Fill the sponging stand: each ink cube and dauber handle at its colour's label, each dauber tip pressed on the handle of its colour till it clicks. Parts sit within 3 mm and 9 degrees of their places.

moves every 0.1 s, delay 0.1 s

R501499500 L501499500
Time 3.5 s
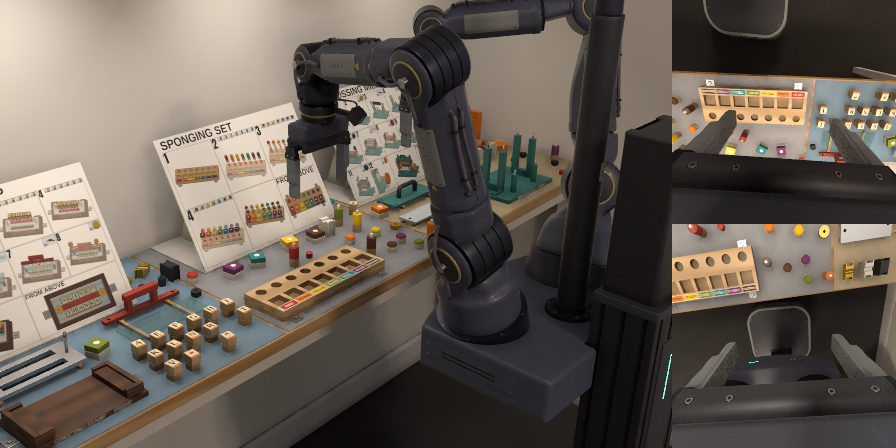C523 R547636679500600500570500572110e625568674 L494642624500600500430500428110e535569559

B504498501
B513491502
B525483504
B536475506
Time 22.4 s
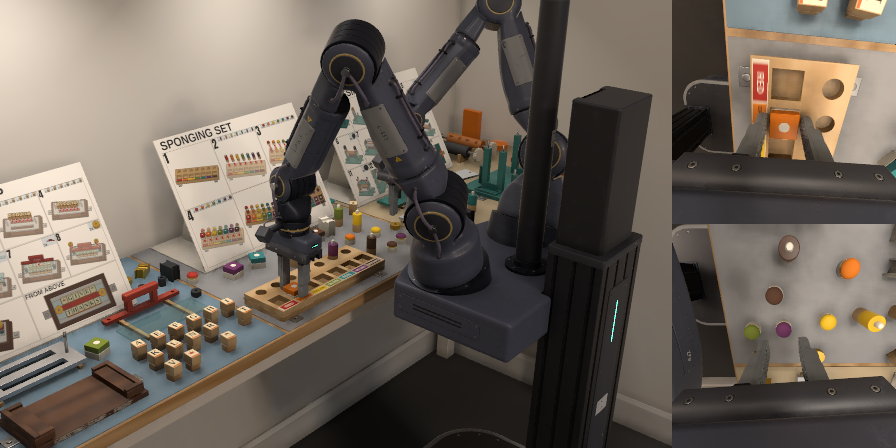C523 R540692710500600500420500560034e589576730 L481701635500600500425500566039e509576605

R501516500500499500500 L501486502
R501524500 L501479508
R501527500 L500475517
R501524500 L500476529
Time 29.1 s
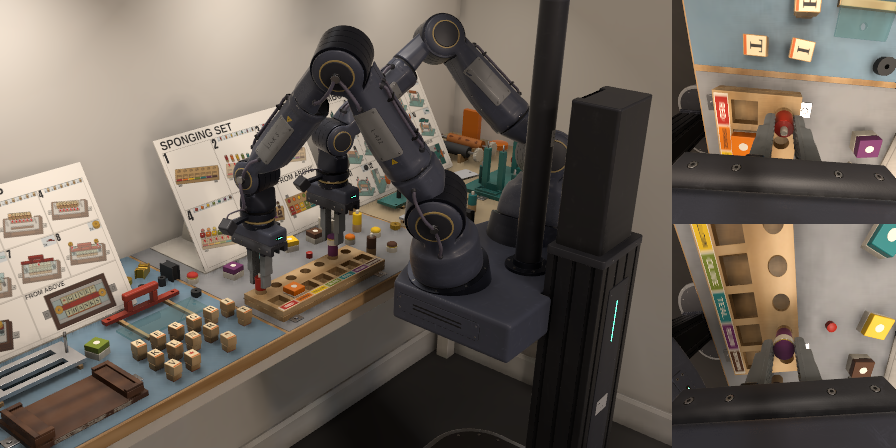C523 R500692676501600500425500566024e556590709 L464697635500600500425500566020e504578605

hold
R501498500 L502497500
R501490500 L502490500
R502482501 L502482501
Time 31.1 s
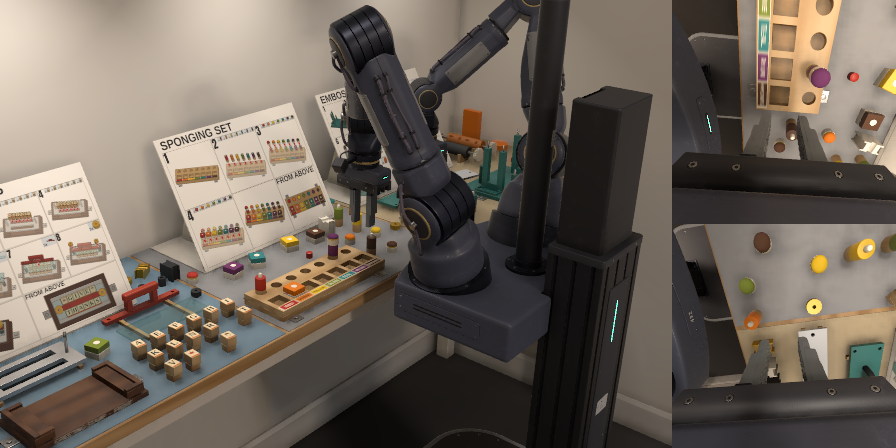C523 R553683725500600499429501570032e611571730 L518682680500600500425500566029e512572622

R540500535500501500500 L542500533
R541500536500501500500 L543501534
R540500536 L543502534
R539501535501501499500 L543504533
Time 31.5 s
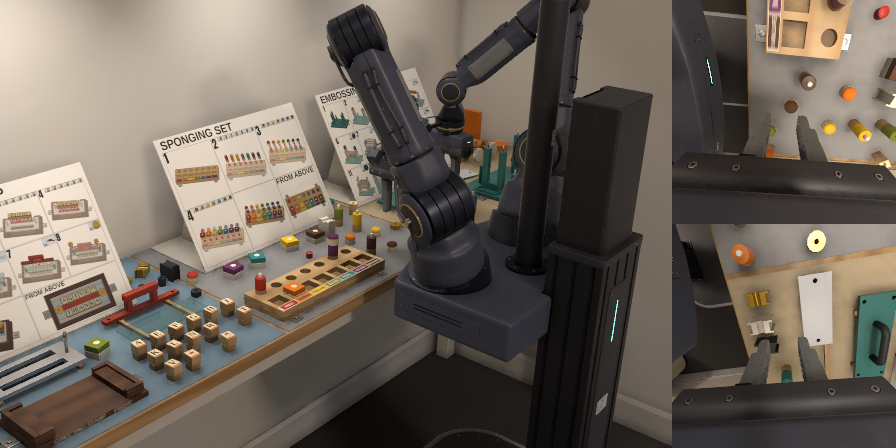C523 R570683741500600499430500571032e625570726 L536683695500600500425500566029e511575640

R537506534501502499500 L540509532
R534512531 L537513530
R522519520 L527517522
R509521507 L517518512
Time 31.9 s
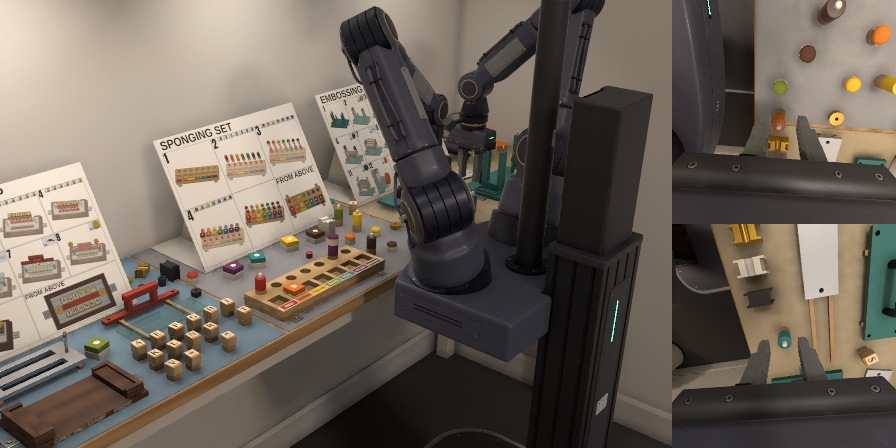C523 R586685755500600500431500572032e630570724 L553686709500600500425500566029e518580659

R501514499 L506512503
hold
hold
L500499499
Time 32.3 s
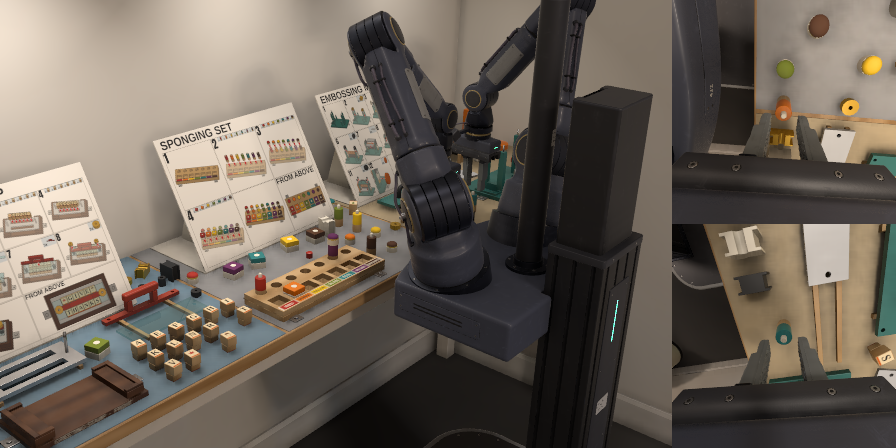C523 R588692757500600500431500572032e627571728 L558692713500600500425500566029e520582666

hold
hold
R499499499 L499499498
R499499498
R499499498
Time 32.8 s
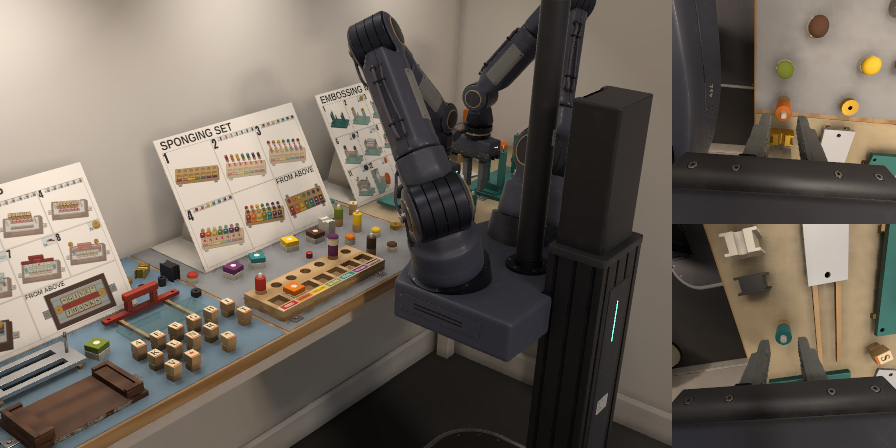C523 R588692757500600500431500572032e627571728 L557691713500600500425500566029e520582665

hold
hold
R500510498500501501500 L500510498
R500519498 L500520498
R500522499 L500523498
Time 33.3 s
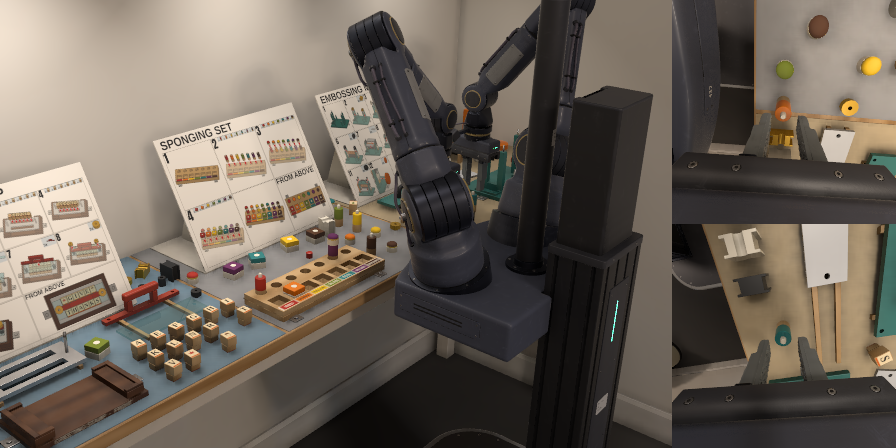C523 R588693757500600500431500573032e626571729 L557693712500600500425500566029e520583666

R500517499 L500517499
R501509498 L500509498
R500503498
hold
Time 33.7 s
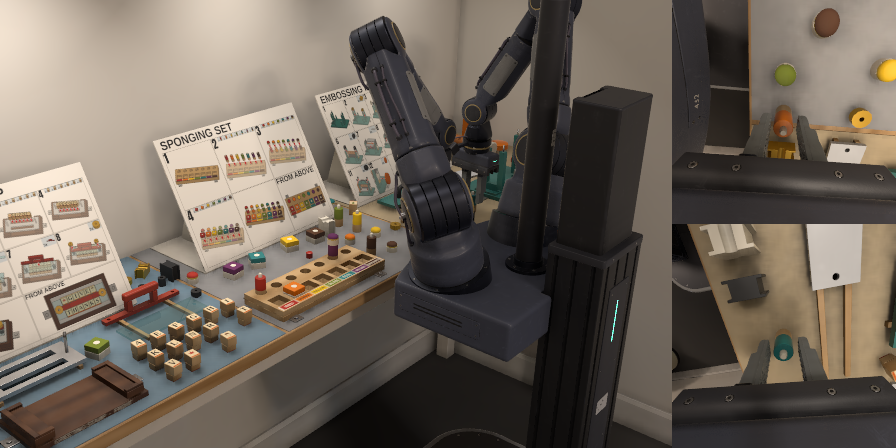C523 R588701757500600500431500573032e621574735 L557700712500600500425500566029e521586671

R500499499500500500468 L500499499500499500470
hold
R500499499
hold
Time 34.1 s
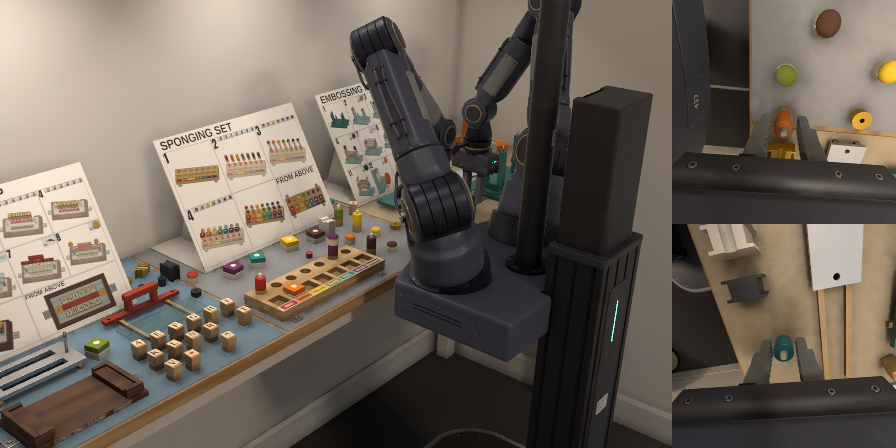C523 R588701757500600500432500573021e621574736 L557700712500600500425500566029e522586671

hold
hold
hold
hold
R500490499 L500491499
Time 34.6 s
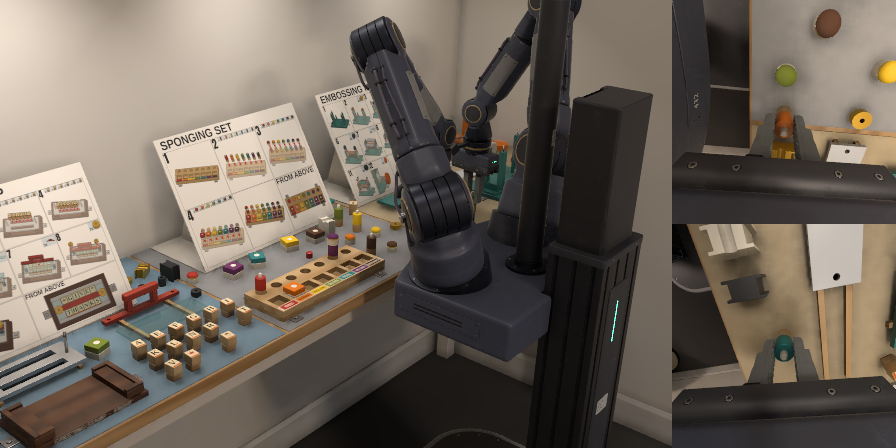C523 R588701757500600500432500573021e621574736 L557700712500600500425500566020e522586671

R499480498 L500481499
R497468495 L500469498
R494461492 L497462496
R487455487 L486461488
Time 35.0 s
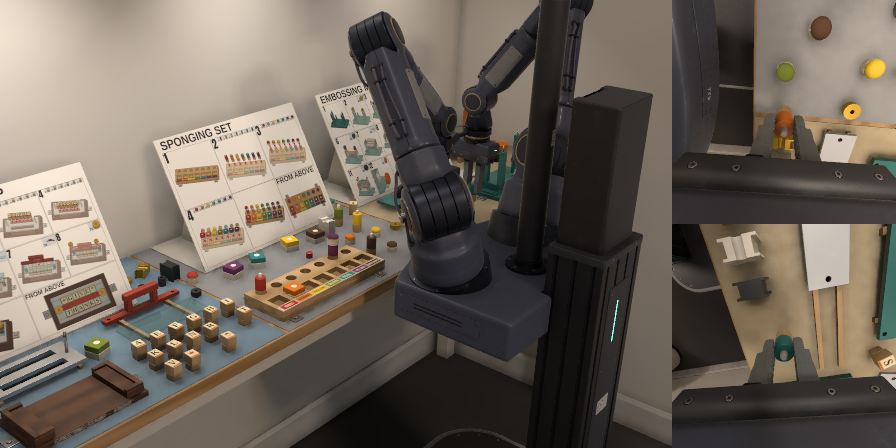C523 R587691756499600500432500573021e626572729 L557691712500600500425500566020e521583666

R479455481 L474465478
R471461473 L464474470
R466470467499499500500 L461484466
R462479463499498500500 L458491465
